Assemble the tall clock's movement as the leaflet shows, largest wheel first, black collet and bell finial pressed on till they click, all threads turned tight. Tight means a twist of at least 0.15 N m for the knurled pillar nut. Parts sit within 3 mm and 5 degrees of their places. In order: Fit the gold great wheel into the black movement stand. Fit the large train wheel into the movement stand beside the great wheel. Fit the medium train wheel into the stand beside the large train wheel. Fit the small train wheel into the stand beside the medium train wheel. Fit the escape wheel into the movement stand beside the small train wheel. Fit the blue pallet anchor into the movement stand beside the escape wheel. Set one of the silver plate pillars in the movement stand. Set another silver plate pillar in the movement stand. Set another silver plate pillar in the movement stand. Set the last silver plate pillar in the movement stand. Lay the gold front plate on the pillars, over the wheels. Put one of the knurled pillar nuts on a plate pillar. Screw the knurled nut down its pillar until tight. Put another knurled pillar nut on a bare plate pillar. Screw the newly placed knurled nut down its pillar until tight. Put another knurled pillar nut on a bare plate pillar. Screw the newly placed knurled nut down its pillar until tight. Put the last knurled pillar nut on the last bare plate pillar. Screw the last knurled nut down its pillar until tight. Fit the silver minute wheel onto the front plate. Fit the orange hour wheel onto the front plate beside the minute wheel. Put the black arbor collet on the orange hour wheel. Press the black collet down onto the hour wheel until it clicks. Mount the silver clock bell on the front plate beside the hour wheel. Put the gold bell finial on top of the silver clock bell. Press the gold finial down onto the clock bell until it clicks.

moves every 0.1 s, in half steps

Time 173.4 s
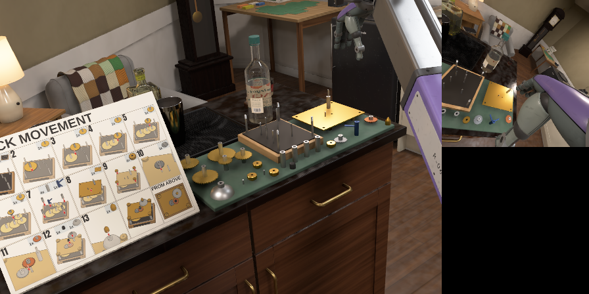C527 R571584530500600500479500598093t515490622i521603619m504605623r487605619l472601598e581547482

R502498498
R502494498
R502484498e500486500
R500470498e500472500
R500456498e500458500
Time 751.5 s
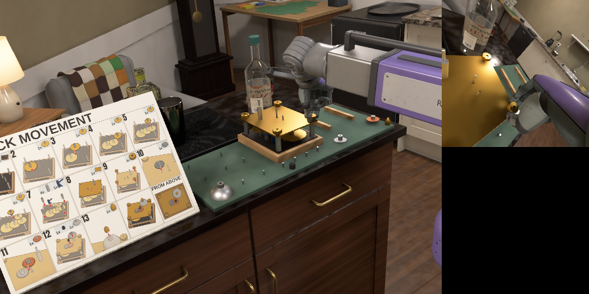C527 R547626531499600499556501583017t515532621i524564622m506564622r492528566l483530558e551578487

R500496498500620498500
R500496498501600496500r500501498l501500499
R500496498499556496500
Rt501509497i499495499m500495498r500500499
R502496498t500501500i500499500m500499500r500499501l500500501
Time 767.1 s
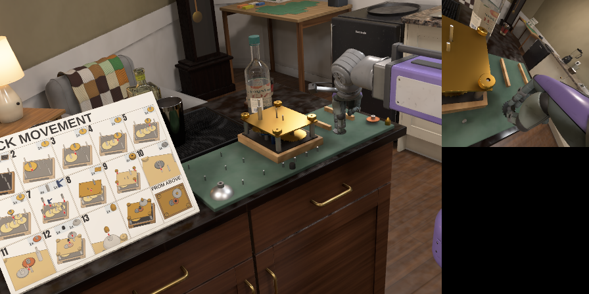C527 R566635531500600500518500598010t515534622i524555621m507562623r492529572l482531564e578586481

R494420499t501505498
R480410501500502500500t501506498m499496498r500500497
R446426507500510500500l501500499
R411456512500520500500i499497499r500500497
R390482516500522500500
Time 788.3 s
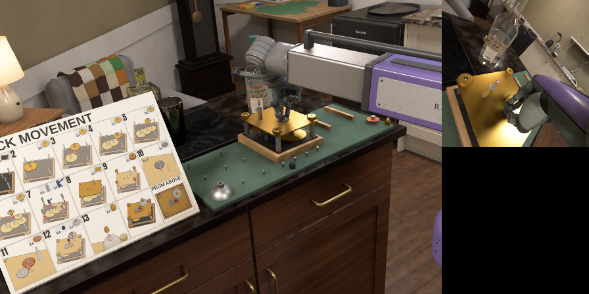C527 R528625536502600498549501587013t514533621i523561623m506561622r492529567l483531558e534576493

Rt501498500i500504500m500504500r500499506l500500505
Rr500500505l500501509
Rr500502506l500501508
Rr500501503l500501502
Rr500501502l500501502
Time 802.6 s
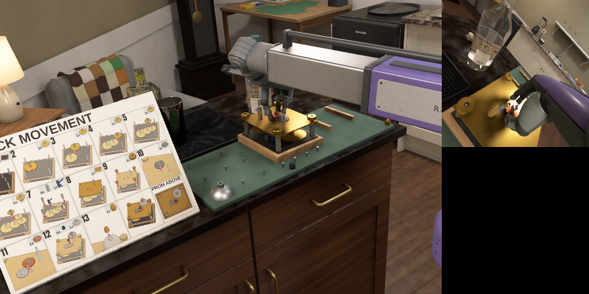C527 R524626542503600498569500572032t515524622i524571623m506571623r492529564l483531556e524577502

Rt500499500r500500499l499500500
Rt500499500i500501500m500501500r500500499l501500500
Rt500499500i500501500m500501500l501500500
Rt500495500i500505500m500505500r500500501l501500501
Rt500495500i500506500r500501506l500500506
Ri500504500l500501510
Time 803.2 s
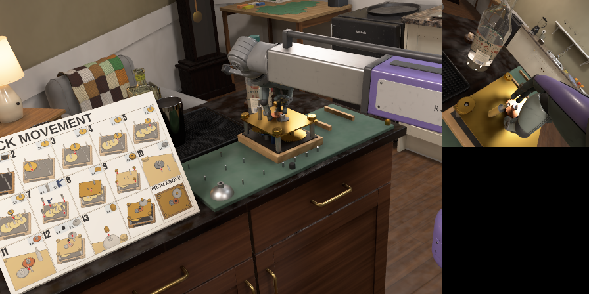C527 R524626542503600498569500572041t515520622i524576623m506576623r492529566l483531558e524577502

Ri500501500l500500506
Rr499501507l500500506
Rr499501507l500500505
hold
Rr500501502l500501502
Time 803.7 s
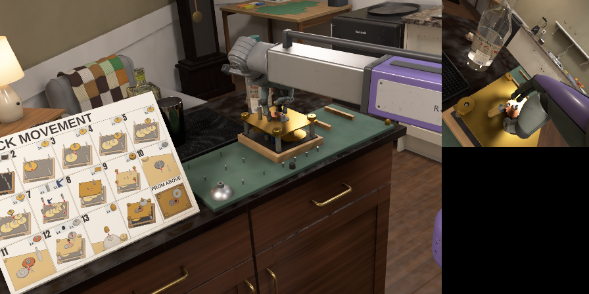C527 R524626542503600498569500572044t515518622i524577623m506577623r491531577l482531568e524577502

Rr500501501l500501502
Rl500501502
Rl500501502
R502486498t500504500i500497500m500496500
R502466498t500505500i500493500m500494500
R505454481500506500500t500505500i500496500m500494500
R508454453502514500500t500505500i500496500m500494500
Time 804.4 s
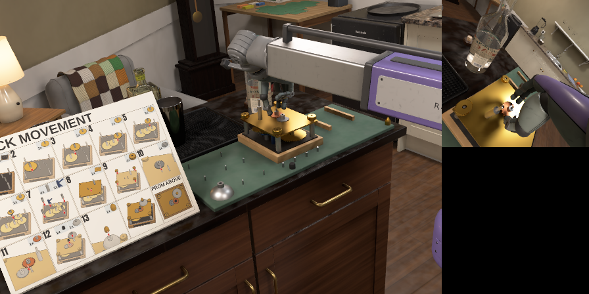C527 R524620539503600498571500571033t515523622i524572623m506571623r491532578l482532570e524571499

R513468421502522500500t500504500i500496500m500495500
R515482397502526502500t500504500
R517494385502530502500t500502499i500501500m500498499
R518498381502532502500t500507498i500498500m500496499r500499497l501500499
R516508391500530500500t499500500i500501500m500501500r500500499l500500501
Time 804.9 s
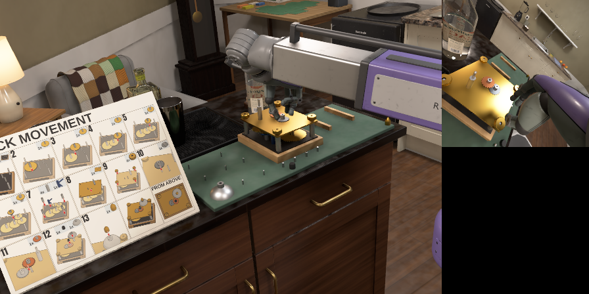C527 R527617516501600500584499554024t515529621i524569623m506566622r491531578l482532570e525570482

R515522409500528500500t500503500i500498500m500499500l501500500
R511540433500520500500t500498501m500502500l500501501
R507554459498512502500m500501500
R504560478
R503564492498504500500
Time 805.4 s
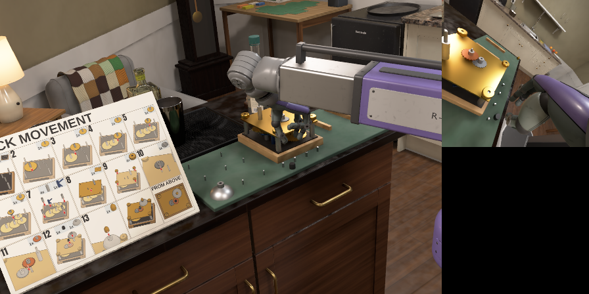C527 R529627501500600500591500541024t515528622i524567623m506567623r491532578l482533570e526579471

R502556498
R502542500
R504524499
R504512499
R502506500
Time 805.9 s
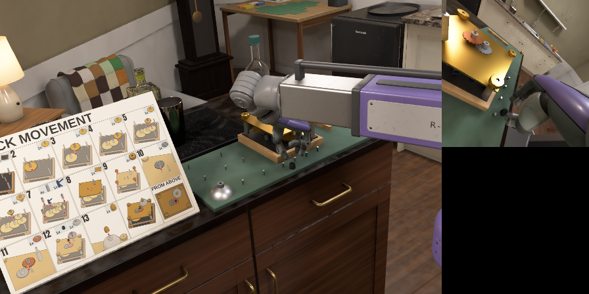C527 R529637501501600500592499540024t515528622i524567623m506567623r491532578l482533570e525587472

R502502500
R502500500
R502500498
hold
hold
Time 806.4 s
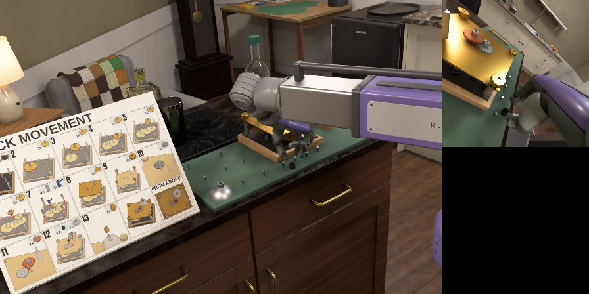C527 R529638501501600500592500540024t515528622i524567623m506567623r491532578l482533570e525588472

hold
R498512500
R496526501
R496530499
R500522500502500502500
R502514498
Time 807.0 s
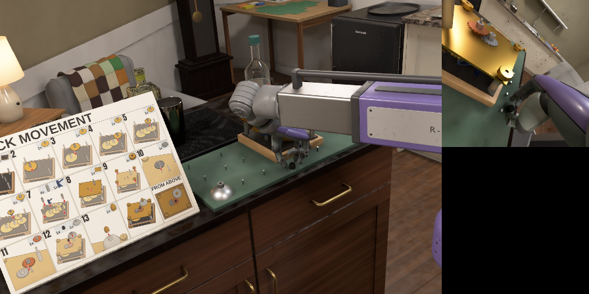C527 R528643501500600500592500540024t515528622i524567623m506567623r491532578l482533570e524592472

R502508500
hold
R502500500
hold
R502500498
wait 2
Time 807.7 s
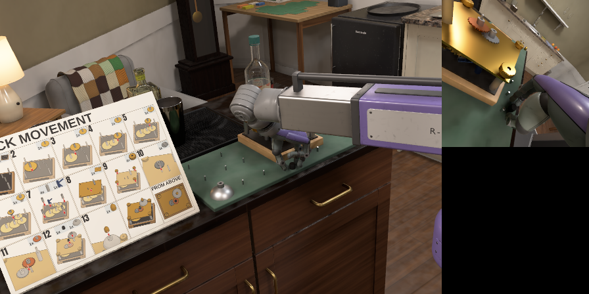C527 R528645501500600500592500540024t515528622i524567623m506567623r491532578l482533570e525593471

hold
Rt500504500i500497500m500497500
Rt500505500i500494500m500494500
Rt500505500i500496500m500496500
Rt500505500i500495499m500496500
Rt500505500i500496499m500496500
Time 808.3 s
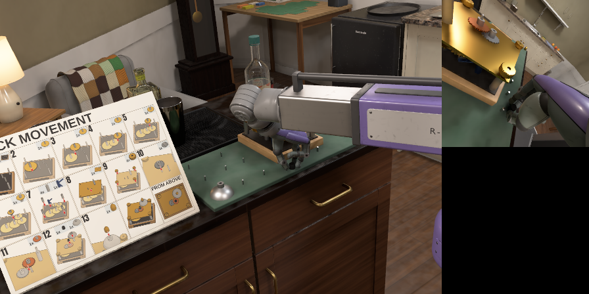C527 R528645501500600500592500540012t515534622i524561622m506561623r491532578l482533570e525593471

Rm500496500
Rt500500499i500501500m500501500
Rt500505498i500502501m500499499r500499499l501500500
Rt500509497i499500500m500496498r500499496l501499497
Rt500508498l502499496
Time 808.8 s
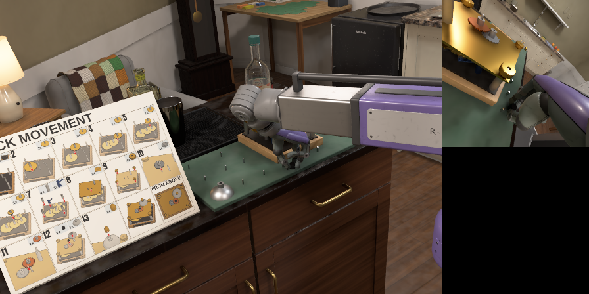C527 R528645501500600500592500540010t515537622i523561623m506561623r491531576l482532568e525593471

Rt500504499i500499500m500496499r500499496
Rt500503499r500499496l501499496
Rr500499496
Rr500499496
hold
Rr500500497
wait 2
